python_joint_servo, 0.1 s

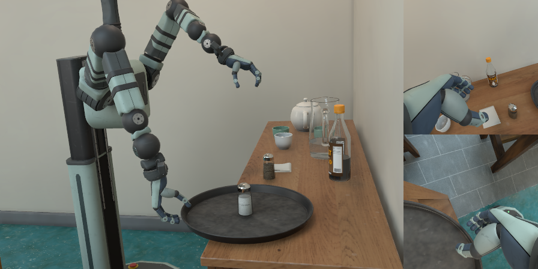R joints 141 39 -31 110 -7 -12 117, 410 -464 823, 74 24 -64, -61 -19 -77, 41, tips 12 12 104, 18 66 105, 3 66 105, -11 66 102. L joints 151 8 49 108 38 1 37, 533 -15 1102, 21 -46 -86, -95 -30 -7, 54, tips 12 -6 104, 18 -72 105, 3 -73 105, -11 -73 102. Torso joints 692. Camera 772 -1502 1295, -26 94 -23, 97 25 -8
right.servo_j([2.460, 0.675, -0.539, 1.913, -0.128, -0.214, 2.034])
right.gripper.move(0.041)
right.move_thumb(0.012, 0.012, 0.104)
right.move_index(0.018, 0.066, 0.105)
right.move_middle(0.003, 0.066, 0.105)
right.move_ring(-0.011, 0.066, 0.102)
left.servo_j([2.642, 0.146, 0.852, 1.892, 0.664, 0.010, 0.654])
left.gripper.move(0.054)
left.move_thumb(0.012, -0.006, 0.104)
left.move_index(0.018, -0.072, 0.105)
left.move_middle(0.003, -0.073, 0.105)
left.move_ring(-0.011, -0.073, 0.102)
torso.move(0.692)

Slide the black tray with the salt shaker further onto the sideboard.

right.servo_j([2.452, 0.528, -0.463, 1.993, -0.015, -0.253, 2.173])
right.move_thumb(0.012, 0.013, 0.104)
right.move_index(0.017, 0.066, 0.105)
right.move_middle(0.003, 0.065, 0.105)
left.move_index(0.018, -0.073, 0.105)
